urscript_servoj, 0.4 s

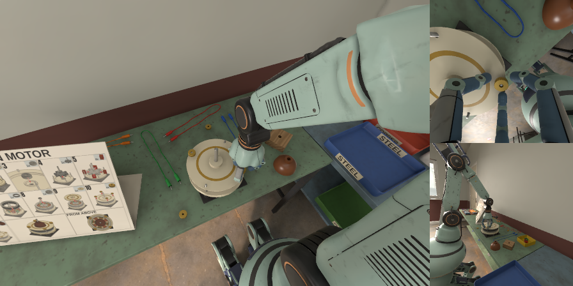R joints 2 -10 141 1 38 167, 249 -11 103, 0 0 -100, -99 -17 0, 40, tips 0 -29 146, 25 11 146, -22 16 146. Torso joints 163. Base. Head -25 55. Camera 46 179 623, 52 -24 -82, -42 -91 0
servoj([0.0433, -0.1756, 2.4607, 0.0174, 0.6652, 2.9150])
rq_move(184)
set_thumb([0.000, -0.029, 0.146])
set_index([0.025, 0.011, 0.146])
set_middle([-0.022, 0.016, 0.146])
set_torso([0.163])
set_base([0.000, 0.000, 0.0000])
set_head([-0.4367, 0.9589])

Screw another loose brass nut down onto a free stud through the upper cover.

servoj([0.0399, -0.2041, 2.4443, 0.0152, 0.7100, 2.8946])
rq_move(183)
set_thumb([0.000, -0.028, 0.147])
set_index([0.024, 0.014, 0.146])
set_middle([-0.024, 0.014, 0.147])
set_head([-0.4393, 0.9576])
